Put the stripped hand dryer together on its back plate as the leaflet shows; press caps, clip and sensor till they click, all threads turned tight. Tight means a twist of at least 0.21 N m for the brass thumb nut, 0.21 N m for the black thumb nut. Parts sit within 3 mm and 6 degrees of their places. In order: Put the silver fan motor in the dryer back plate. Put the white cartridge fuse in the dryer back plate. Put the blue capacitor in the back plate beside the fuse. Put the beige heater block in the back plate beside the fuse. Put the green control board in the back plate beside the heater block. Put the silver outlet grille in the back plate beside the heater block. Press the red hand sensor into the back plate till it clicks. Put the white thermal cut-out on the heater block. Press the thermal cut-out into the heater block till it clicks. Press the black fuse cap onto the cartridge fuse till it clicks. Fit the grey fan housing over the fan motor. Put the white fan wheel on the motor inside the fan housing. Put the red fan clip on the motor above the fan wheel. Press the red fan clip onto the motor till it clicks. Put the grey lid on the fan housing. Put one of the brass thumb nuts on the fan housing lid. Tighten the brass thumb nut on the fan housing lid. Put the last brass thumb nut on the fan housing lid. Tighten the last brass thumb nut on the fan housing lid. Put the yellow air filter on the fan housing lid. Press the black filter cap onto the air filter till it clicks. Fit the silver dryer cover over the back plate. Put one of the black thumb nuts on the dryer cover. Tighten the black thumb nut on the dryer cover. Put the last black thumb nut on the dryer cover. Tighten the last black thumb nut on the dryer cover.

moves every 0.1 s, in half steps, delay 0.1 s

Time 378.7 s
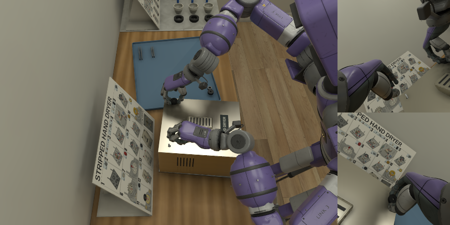C551 R505714439501600500401501511018t514530624i524563625m506563624r490540563e569645497 L506702386446582519577557473012t515467625i523440626m506440625r490460566e574703303

R500500500500528500500
R500500500499548498500m500484493r500501497e476488466
R500500500501562497500
R498500501502568499500
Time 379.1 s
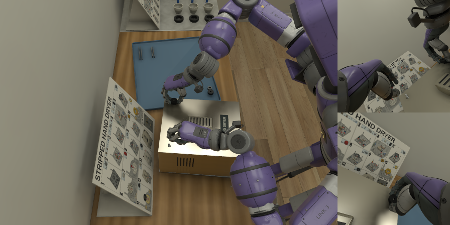C551 R504714438501600499406501534018t510530623i523562625m506565625r490541559e567644494 L506702386446582519577557473012t515467625i523440626m506440625r490460566e574703303

R501500502502568499500t510534485r500501498e467494448
R502500503500558500500i498487495m498481492r500501498
R503500505502542499500t513533486m498480491
R504500507502524499500
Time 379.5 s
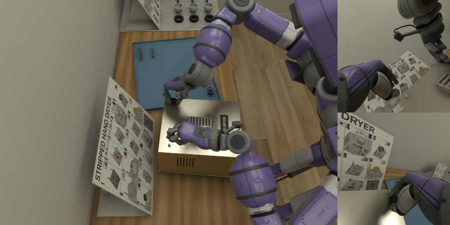C551 R504714437500600499428501569016t507532623i524559624m508567626r490542557e560643483 L505702386446582519577557473012t515467625i523440626m506440625r490460566e574704303

hold
Rt516532487i497490496r500501499
Rt517531487
R506500506501504497500t518530487i498491496
R506500506499510498500t518530488
R506500506499516498500t516529488
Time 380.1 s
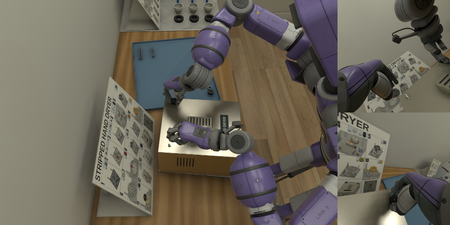C551 R504714437501600500432501574017t509531623i524559624m509567625r490543556e559643481 L505702386446582519577557473012t515467625i523440626m506440625r490460566e574704303

R504500507500522500500
R504500507502528499500e493494481
R506500506502526499500t516530487m496479490
R506500506501522497500
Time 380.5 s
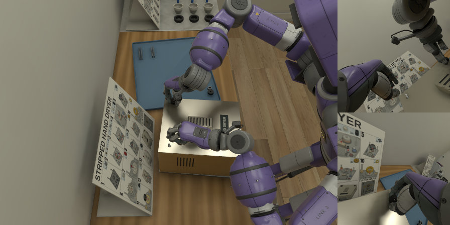C551 R504714438500600499442501581017t511531624i524559624m509567626r490543556e557643478 L505702386446582519577557473012t515467625i523440626m506440625r490460566e574704303

hold
Rt516531486i497490496m497477490
Rt497526488i497490496m497481492
Rt492515493i498489496m497482493
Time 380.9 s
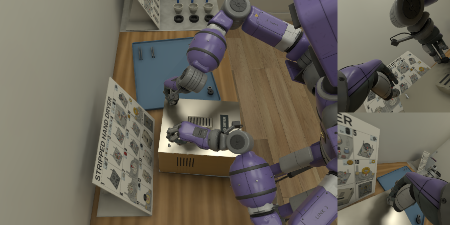C551 R503714438501600500449501586000t528548618i523556623m508564625r490543556e556643476 L505702386446582519577557473012t515467625i523440626m506440625r490460566e574704303

R513500499499502498500t491510495
R513500499499508498500t492509496i499489496
R512502497501516497500t491508497i498489497m500485494
R512502497501526497500t490505499i499491498m501487495
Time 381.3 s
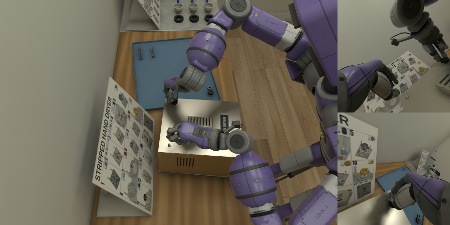C551 R503714439500600499452501587000t528551617i523557624m505561625r490543556e556643476 L505702386446582519577557473012t515467625i523440626m506440625r490460566e574704303

R514502496501532497500t490503500i499492498m501488496
R514504496499534498500t489500501i499494498m500489496
R511504495499534498500t489496502i499496499m500491497
R511504495501528497500t488493503i500497499m500492497
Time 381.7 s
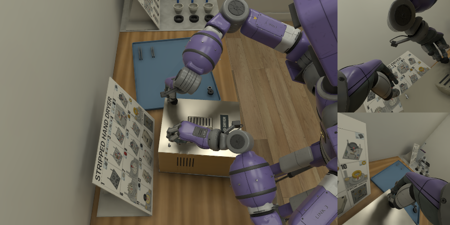C551 R503713439500600499471501596000t528550619i523557625m506563626r490543556e554644472 L505702386446582519577557473012t515467625i523440626m506440625r490460566e574704303

R513504494500520496500t488492503i500498499m500493497
R513506494498512497500t488491504i500499500m499494498r500499501
Rt488490504i499500500r500499503
Rm499494498r500499504
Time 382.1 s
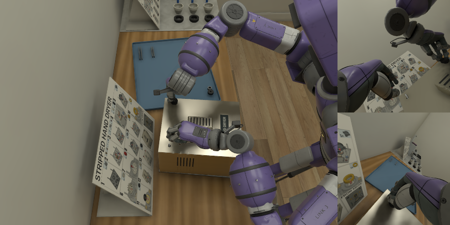C551 R503713439500600499486501599000t527547620i524558625m507563626r490543556e553646470 L505702386446582519577557473012t515467625i523440626m506440625r490460566e574704303

Rt488489504m499495498r500499504
R512506493501498497500t492488504i501500500r500499503
Rt491485504i501503500m500498498r500499503
Rt490480505i501508500m500504499r500499504
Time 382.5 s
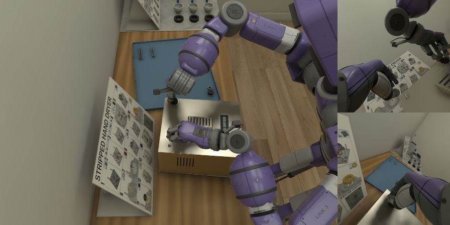C551 R503713439499600499487501599000t527547620i523559625m506563626r490541561e553646470 L505702386446582519577557473012t515467625i523440626m506440625r490460566e574704303

R510506494t490476505i500511500m500507499r500499505
Rt489474505i500509500m500507499
Rt487470505m500504500
Rt485466505
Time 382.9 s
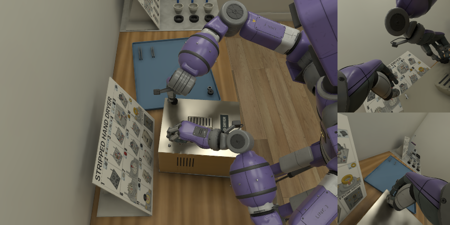C551 R503713440499600500487500599010t528545619i524569625m506569625r490540566e553646470 L505702387446582519577557473012t515467625i523440626m506440625r490460566e574704303

Rt482463505
Rt480460504
Rt478458504
Rt476456502
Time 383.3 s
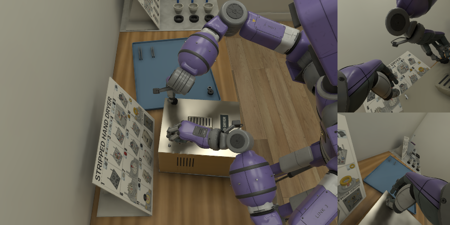C551 R503713441499600500488500599016t527539619i524571625m506571625r490540566e553646470 L505702387446582519577557473012t515467625i523440626m506440625r490460566e574704303

Rt494498500
Rt506518501
Rt509521502
Rt506495500i500498500m500497500
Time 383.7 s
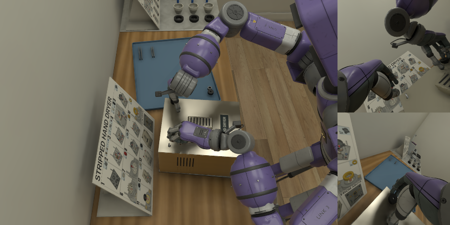C551 R504714438501600499486501599047t508509624i524571625m506571625r490540566e553646469 L506702386446582519577557473012t515467625i523440626m506440625r490460566e574704303

Rt503493500i500492500m500492500
Rt501499499i500489500m500489500
Rt501511500i500495500m500499500
Rt500514500i500501500
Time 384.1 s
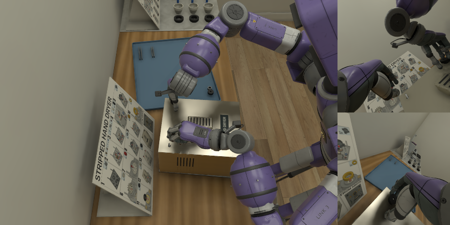C551 R504714438501600499486501599042t515510625i524566625m506567626r490540566e553646470 L506702386446582519577557473012t515467625i523440626m506440625r490460566e574704303

Rt500514500
Rt500513500
Rt500503499i499496499m500497499
Rt501510497i499490498m500491497r500500498
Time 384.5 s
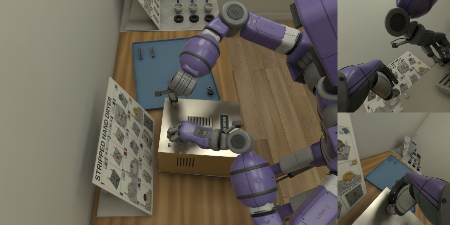C551 R504714438501600499486501599024t515528625i524566626m506568626r490540566e553646470 L506702386446582519577557473012t515467625i523440626m506440625r490460566e574704303

Rt502519492i498486496m499486495r500500497
R499500498500502500500t502522491i498486495m499486494r500500497
R501498497500508500500t503525490i497486495m499486494r500500497
R501498497500514500500t503527489i497484494m499484493r500500497
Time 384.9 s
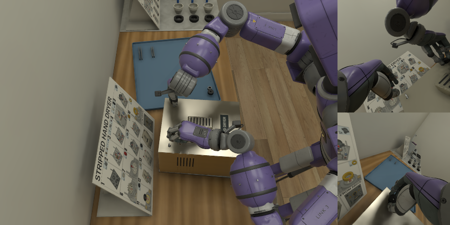C551 R504714439501600499487501599018t515530623i524562625m506565625r490540564e553646469 L506702386446582519577557473012t515467625i523440626m506440625r490460566e574704303

R501498497500524500500t504529488r500500497e496502486
R502498499500532500500r500500497
R502498499500536500500r500501497
R502498499499536498500e495498477
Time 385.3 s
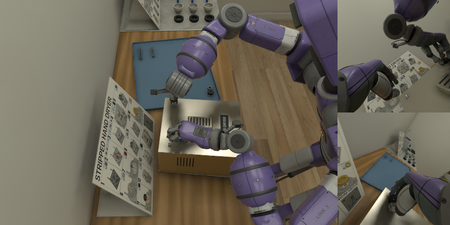C551 R504714439500600500501500600017t513531623i524562625m505565625r490540560e552647467 L505702386446582519577557473012t515467625i523440626m506440625r490460566e574703303

R502498499499530498500
R503498498500524500500t509528488i497484494r500501498e500488481
Rm501483492
hold
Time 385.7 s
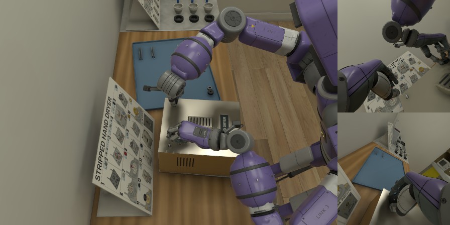C551 R504714439501600499522501598016t510531623i525560625m505565625r490541557e551647462 L505702386446582519577557473012t515467625i523440626m506440625r490460566e574703303

Rt512528488r500501499
hold
R502498499500504500500
R502498499500508500500
R502498499498512501500t513529487i495485493
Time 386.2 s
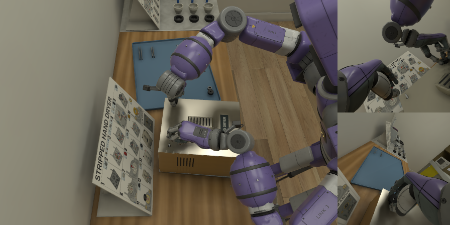C551 R504714439500600499524500597016t511531623i526560625m507565625r490543556e551646462 L505702386446582519577557473012t515467625i523440626m506440625r490460566e574703303

R502498499497520499500
R502498499499524498500
R502498499500524500500
R503498498500518500500t516529487m498482492
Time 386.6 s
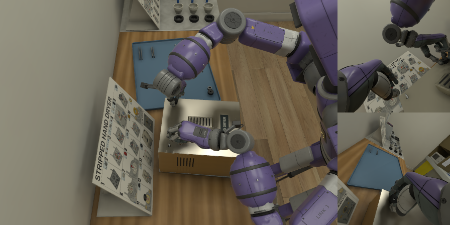C551 R504714439500600499534501594016t509531623i525560624m507565625r490543556e550647461 L505702386446582519577557473012t515467625i523440626m506440625r490460566e574703303

R503498498500512500500
Rt519529487i495485494m499481491
hold
hold
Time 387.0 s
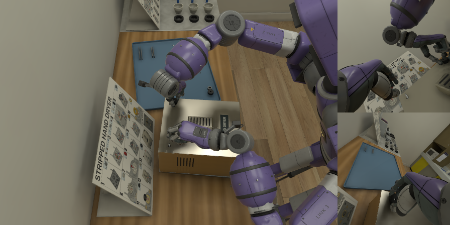C551 R503714439500600499541501591016t508532622i525560624m506566625r490543556e550648460 L505702386446582519577557473012t515467625i523440626m506440625r490460566e574703303

Rt511516495i498492497m499490496
Rt499500500i500499500m499499500
Rt500499500i500501500m499500500
Rt500498500i500502500m499501500
Rt501498500i499502500m500501500
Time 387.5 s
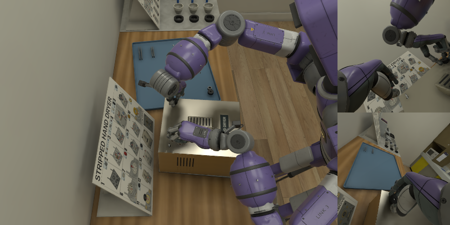C551 R503714439500600499541501591019t507530623i526560625m506567626r490543556e550648460 L505702386446582519577557473012t515467625i523440626m506440625r490460566e574703303

Rt501498500i499502500m500502500
Rt503492501i500508500m500507500r500499504
Rt505492502i499510500m500505500r500498506
Rt505494501i498509500r500498508
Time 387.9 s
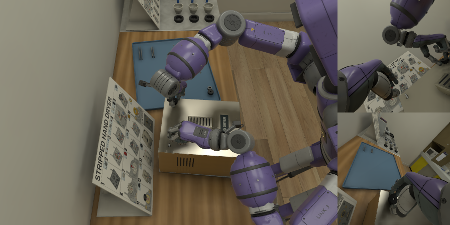C551 R504714438500600499542501591027t509526623i525566625m506571626r490542556e550648460 L506702386446582519577557473012t515467625i523440626m506440625r490460566e574703303

Ri498503500
Rt502499500r500500504
Rr500500502
R500486500i500499500e505484497 L499504491500506500500
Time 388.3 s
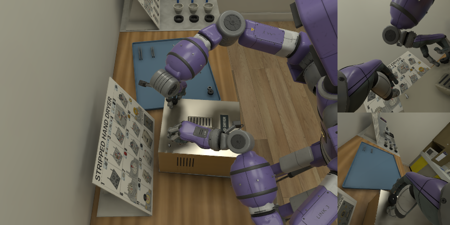C551 R504714438500600499542501591038t514521624i523574625m506574626r490540564e550648460 L506702386446582519577557473012t515467625i523440626m506440625r490460566e574703303

R500458500t501500500e509464492 L500514474500516500500
R508444505500488500500e516452506 L499530451500528500500
R518452517500468500500e524450534 L499546434500540500500
R528478529500450500500 L498562430500542500500
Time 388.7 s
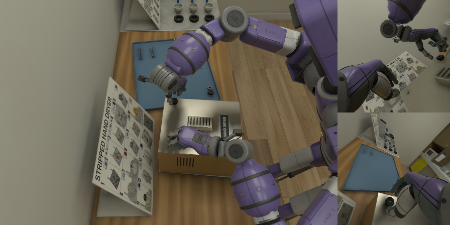C551 R504707439500600499540501592038t515520624i523573625m506574626r490540566e551642460 L506705382448582525574557464012t515467625i523440626m506440625r490460566e580701295

R534494538500440500500 L499574434500540500500
R535506537500438500500 L500568448502532499500
R535510537499438498500 L499556461502522499500
R535510537499436498500t500502500m500498499e545486575 L497536473503512501500
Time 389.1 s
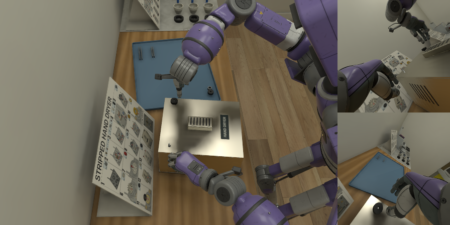C551 R511705446500600499502501600038t515520624i523573625m506574626r490540566e558636473 L506718370457582537562557446012t515467625i523440626m506440625r490460566e591691283

R536512539500436500500t501506499i500497500m500496499r500500499e548502583 L499516487
R538512537500436500500t500501500i500499500m500499500r500500501e551524591 L500504496500502500500
R538516537500436500500r500500501e556548599
R535518537500436500500e564560597
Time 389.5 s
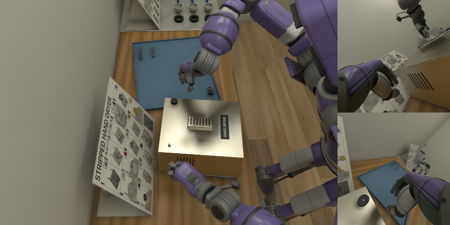C551 R518707453501600499457501590032t515524624i523571625m506571625r490540565e568636491 L506723366459581541558558443012t515467625i523440626m506440625r490460566e592685282

R536518539500436500500e576562594
R536520539500436500500e586556583
R536524539500436500500e598562580
R535528537500436500500e601570566
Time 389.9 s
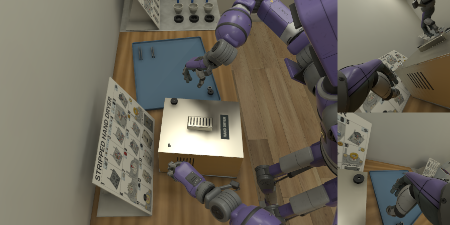C551 R525711461501600500422501562035t515522624i523572625m506572625r490540566e583648510 L506723366459582541558558443012t515467625i523440626m506440625r490460566e592685282

R535530537500438500500e608566555
R536530539500436500500
R536534539500436500500
R536536539500436500500
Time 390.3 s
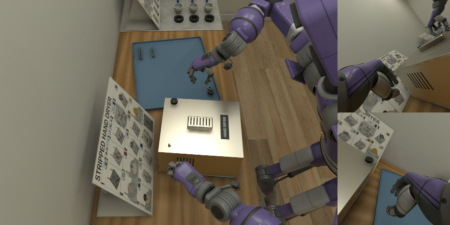C551 R533717468501600501402501521035t515522624i523572625m506572625r490540566e605661522 L506723366459582541558558443012t515467625i523440626m506440625r490460566e592685282

R536540539499436498500
R536538539500434500500
R535538537500434500500e572534497
R535540537500436500500t500502500m500499500e553530495
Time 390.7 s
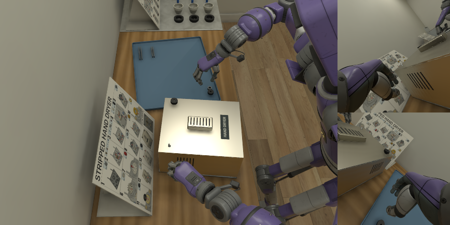C551 R540725476501600501403501476035t515522624i523572625m506572625r490540566e625671524 L506723366459582541558558443012t515467625i523440626m506440625r490460566e592685282

R534544538500436500500t500506499i500497500m500497499r500500498
R528552532500448500500t500501500i500499500m500499500r500500499
R516558518500470500500t500498500r500500501
R506550506r500500501e488486503
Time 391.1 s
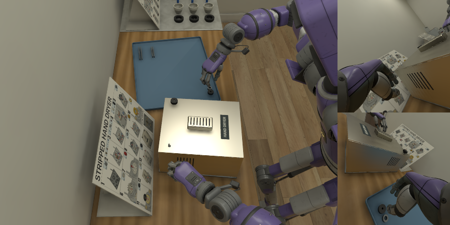C551 R547734484500600501421501439030t515525624i523570625m506570625r490540565e634675523 L506723366459582541558558443012t515467625i523440626m506440625r490460566e592685282

Rm500501500
R502506499
hold
hold
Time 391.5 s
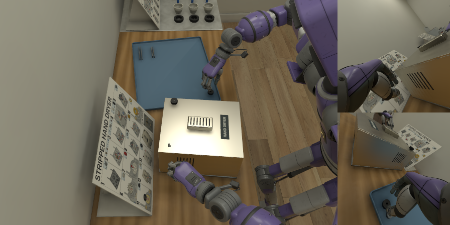C551 R548740484500600501424501435034t515522624i523571625m506571625r490540566e632673524 L506723366459582541558558443012t515467625i523440626m506440625r490460566e592686282

hold
R498516501500498500500
R498530501
R499538503498500501500
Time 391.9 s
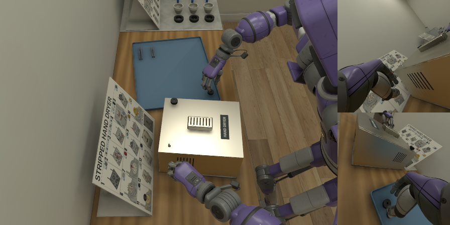C551 R548742484501600501424501434034t515522624i523571625m506571625r490540566e632673524 L506723366459582541558558443012t515467625i523440626m506440625r490460566e592686282

R500536500
R501536502e485492502
R500530500e481488503
R500518500
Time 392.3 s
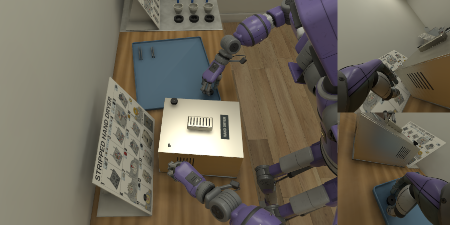C551 R548749484500600500424500435034t515522624i523571625m506571625r490540566e629672524 L506723366459582541558558443012t515467625i523440626m506440625r490460566e592686282

hold
R500500500
Rt500502500i500498500m500497500
Rt500507500i500492500m500495500
Rt500510500i500496500
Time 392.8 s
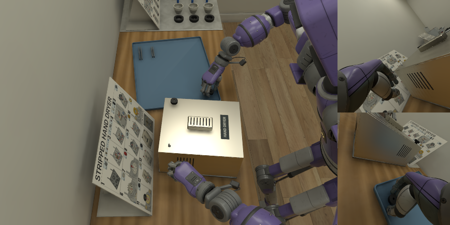C551 R548751484500600500424500435032t515523624i523570625m506570625r490540566e627671524 L506723366459582541558558443012t515467625i523440626m506440625r490460566e592686282

Rt500503500i500495500m500495500
Rt500498500i500498500m500495500
Rt500501500i500499500m500499500
Rt501508498i500498499m500500499r500500499
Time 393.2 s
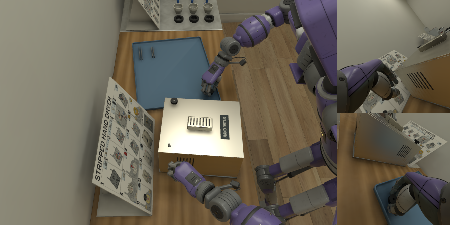C551 R548751484500600500424500435024t515526624i524565625m506565626r490540566e627671524 L506723366459582541558558443012t515467625i523440626m506440625r490460566e592686282

Rt501512498i499497499m500499499r500500497
Rt501508498
Rm500496499r500500497
Ri500495499r500500497
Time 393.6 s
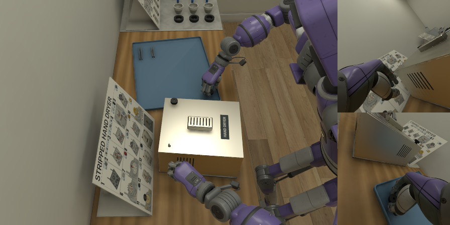C551 R548751484500600500424500435021t515530624i523565625m506566625r490540564e627671524 L506723366459582541558558443012t515467625i523440626m506440625r490460566e592686282

Rt500506499
Ri500496499r500500497
R500496500
R499474498t501507498r500501497
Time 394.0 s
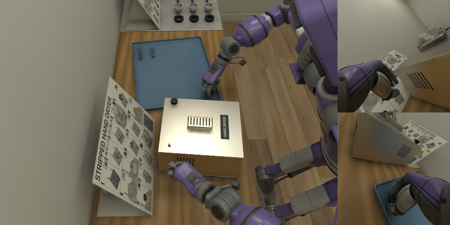C551 R548751484500600500424500435021t515529624i524564625m506566625r490540560e627671524 L506723366459582541558558443012t515467625i523440626m506440625r490460566e592686282

R497448492500498500500
R493422467500496500500
R487410435500492500500r500501498
R482406412500488500500
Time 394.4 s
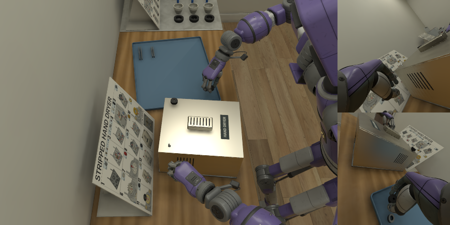C551 R547739480500600500426500433021t515529624i524564625m506566625r490541557e630671524 L506723366459582541558558443012t515467625i523440626m506440625r490460566e592686282

R482406405500488500500t501508498r500501499
R481406399500488500500t501509498i499496499m500496498
R479410400500488500500r500501500
R471414395500486500500t501510498i499495499m500495498
